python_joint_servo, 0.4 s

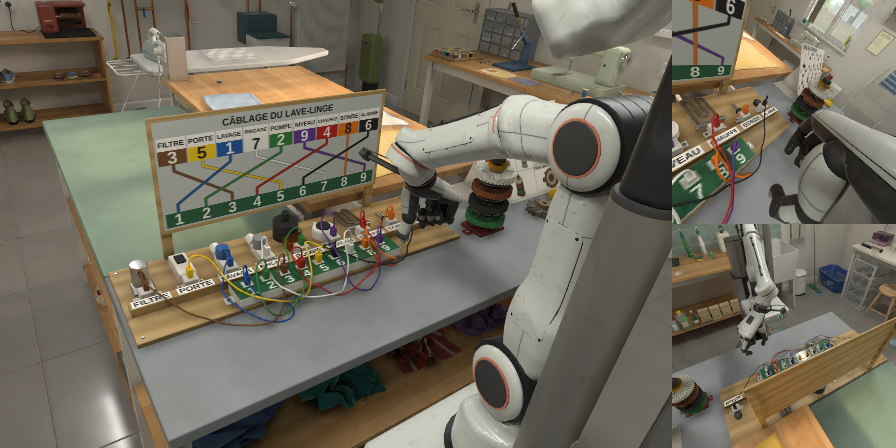R joints 11 -7 126 -59 54 77, 512 -189 126, 9 1 -100, 30 -95 2, 37, tips 21 26 165, 21 107 167, 9 62 106, -14 57 94, -30 56 85. Torso joints 401. Base. Camera -200 540 727, 70 -50 -51, -55 -83 6
arm.servo_j([0.189, -0.118, 2.195, -1.032, 0.941, 1.337])
arm.gripper.move(0.037)
arm.move_thumb(0.021, 0.026, 0.165)
arm.move_index(0.021, 0.107, 0.167)
arm.move_middle(0.009, 0.062, 0.106)
arm.move_ring(-0.014, 0.057, 0.094)
arm.move_little(-0.030, 0.056, 0.085)
torso.move(0.401)
base.move(0.000, 0.000, 0.000)

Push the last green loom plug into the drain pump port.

arm.servo_j([0.501, -0.233, 2.282, -0.800, 0.716, 0.852])
arm.move_index(0.021, 0.106, 0.166)
arm.move_middle(0.009, 0.062, 0.105)
arm.move_ring(-0.014, 0.058, 0.093)
arm.move_little(-0.030, 0.056, 0.084)
